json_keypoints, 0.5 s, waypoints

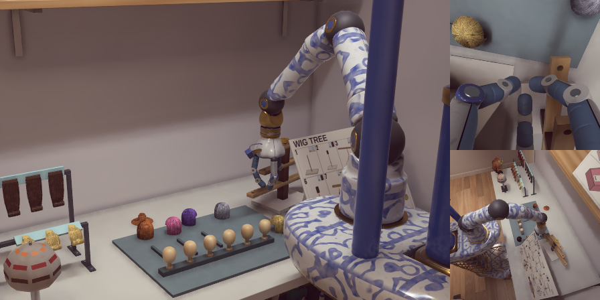R 538 -100 118, 1 0 -100, 94 -33 1, 13, tips 0 -15 147, 12 7 147, -13 7 146. Base. Camera -736 963 747, 78 -55 -30, -58 -82 1
{"arm": {"points": [536.9, -100.2, 237.9, 522.6, -94.7, 117.7, 553.8, -105.5, 118.1], "thumb": [0.0, -14.8, 147.0], "index": [12.3, 7.0, 146.8], "middle": [-12.6, 7.2, 146.4]}, "base": [0.0, 0.0, 0.000]}

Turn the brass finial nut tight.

{"arm": {"points": [551.1, -134.4, 262.1, 536.3, -128.7, 141.9, 567.9, -139.7, 142.2], "thumb": [0.0, -15.0, 147.0], "index": [12.6, 7.3, 146.9], "middle": [-12.9, 6.8, 147.1]}, "base": [0.1, 0.0, 0.000]}
